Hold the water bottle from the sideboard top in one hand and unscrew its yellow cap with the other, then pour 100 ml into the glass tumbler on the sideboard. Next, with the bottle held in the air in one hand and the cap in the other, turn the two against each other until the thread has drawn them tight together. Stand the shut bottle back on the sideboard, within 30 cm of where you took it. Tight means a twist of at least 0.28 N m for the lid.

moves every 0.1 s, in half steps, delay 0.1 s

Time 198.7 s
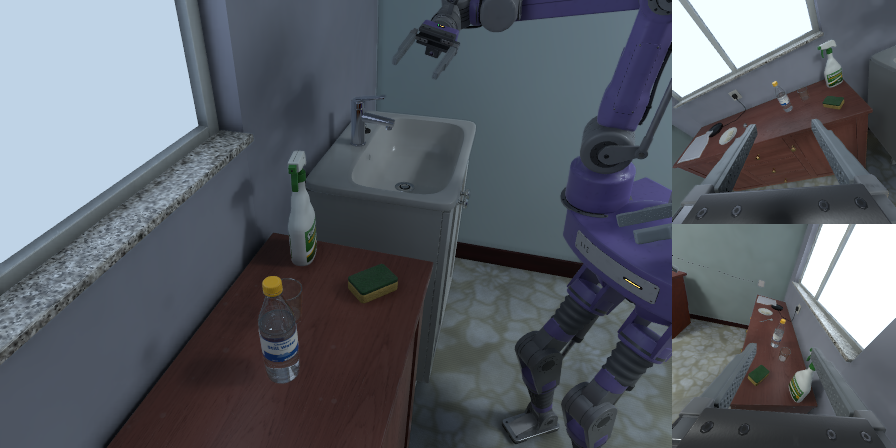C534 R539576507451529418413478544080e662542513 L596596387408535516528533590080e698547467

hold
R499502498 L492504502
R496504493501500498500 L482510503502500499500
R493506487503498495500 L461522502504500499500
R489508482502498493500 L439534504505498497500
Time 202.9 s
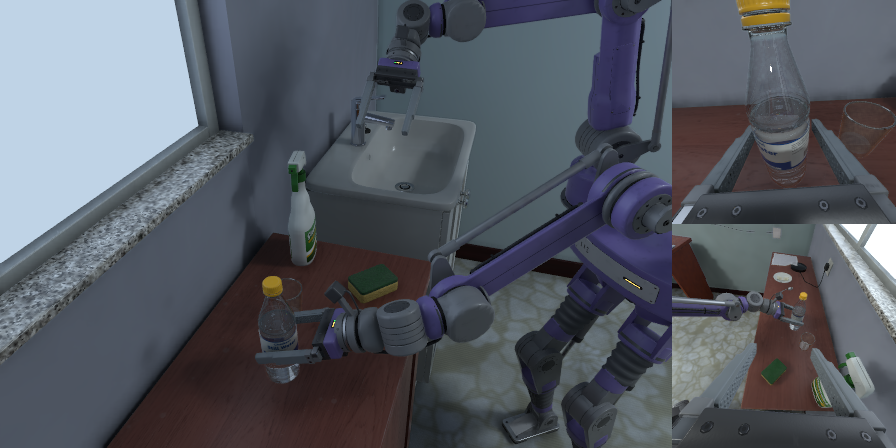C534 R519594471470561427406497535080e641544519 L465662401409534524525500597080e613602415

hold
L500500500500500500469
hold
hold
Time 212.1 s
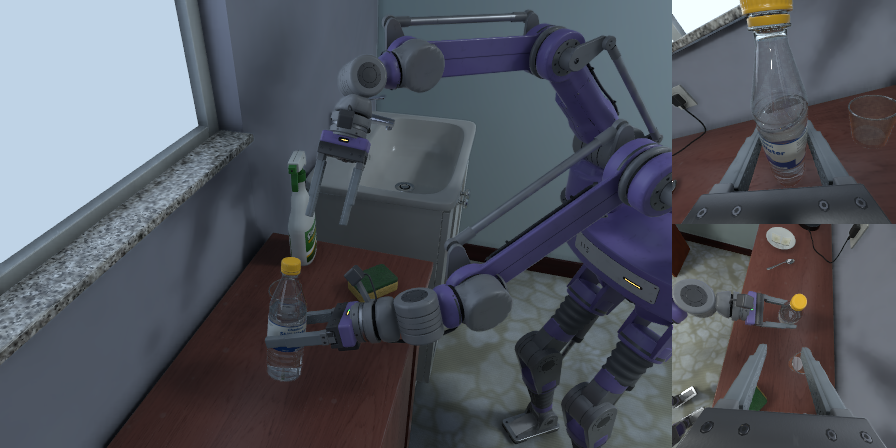C534 R493616426473582449405487529050e605567499 L470653399404526514522531592054e618591417

L517494526471500516500
L517494525473500515500
L514494521476502512500
L508494514484502508500
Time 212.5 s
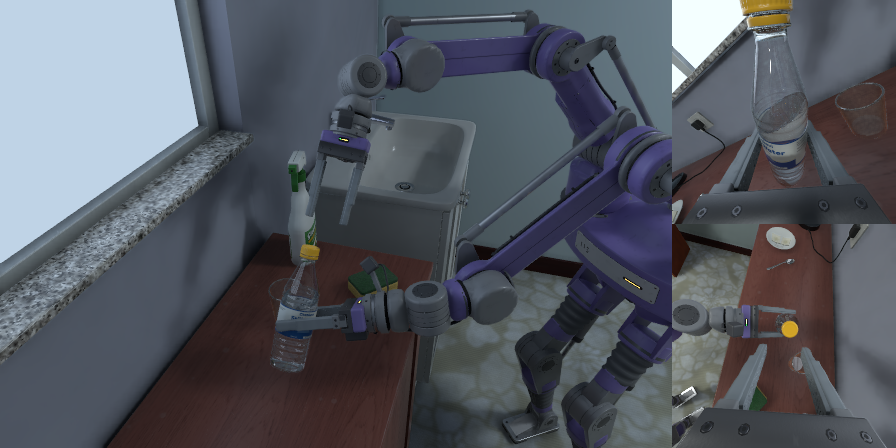C534 R493616426473582449405487529050e605567499 L473652404402518510518550585054e618588419

L504494507489500505500
L503496503
hold
L501498502
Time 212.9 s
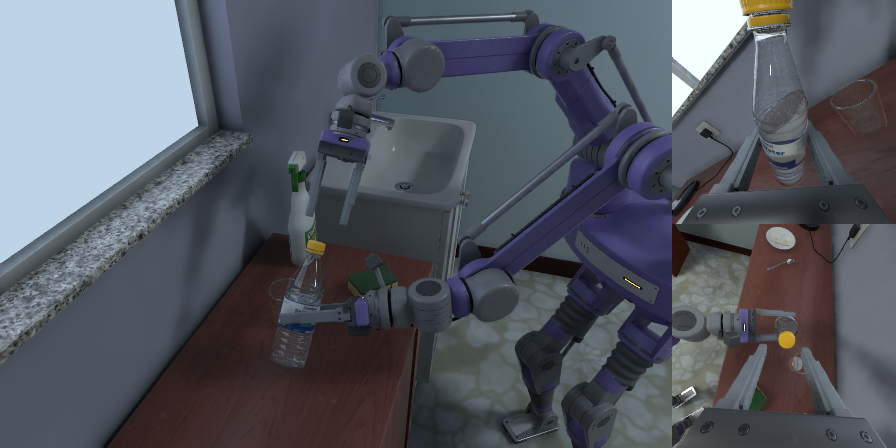C534 R493616426473582449405487529050e605567499 L474651405402516509517556581054e618587420

hold
hold
hold
R494512493
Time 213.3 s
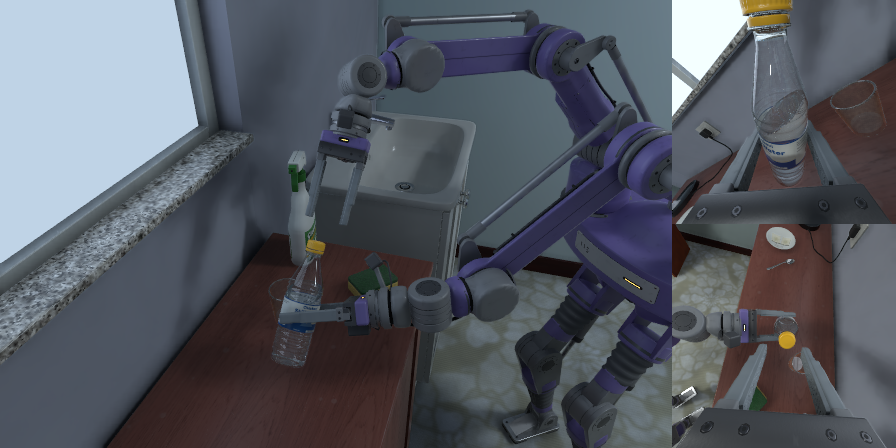C534 R493616426473582449405487529050e605567499 L474651405402516509517556581054e618587420

R488524485
R484534479499500498500
R484538477 L500498500499500502500
R487532481
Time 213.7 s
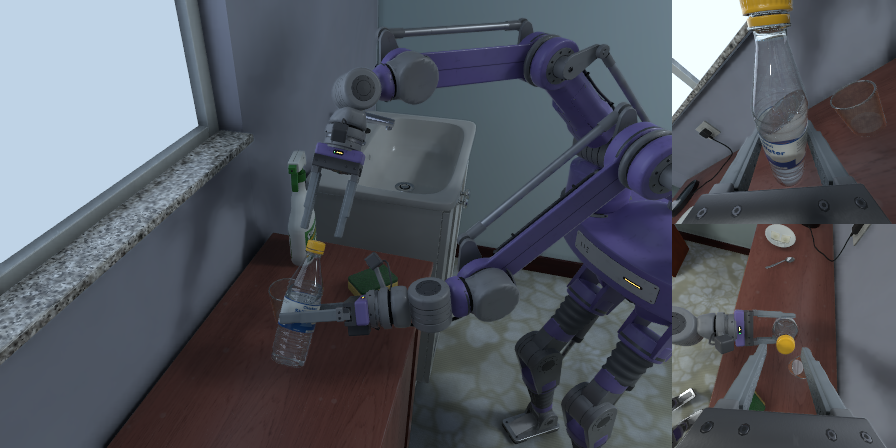C534 R489623422474582449405488529050e601572496 L474651405402516509516556581054e618587420

R493520487
R498512492
R499508496
R499504498
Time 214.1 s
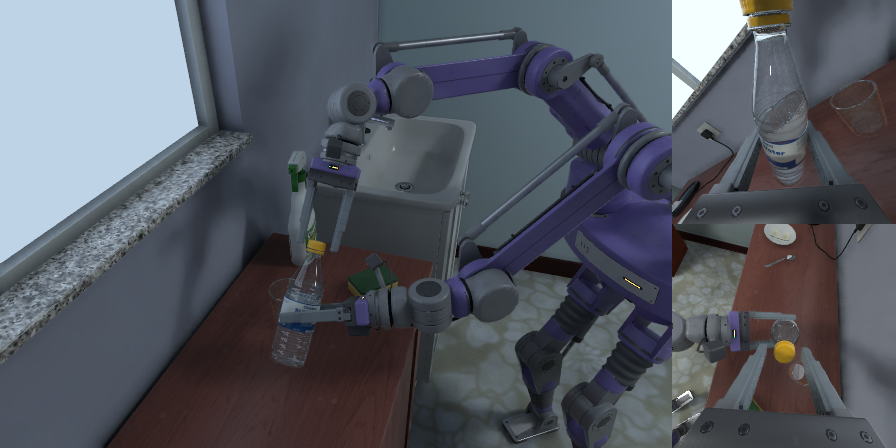C534 R488626420474582449405488529050e599574495 L474651405402515509516556581054e618587420

hold
R500498500500500500460
R500498500500500500460
R500500500500500500460
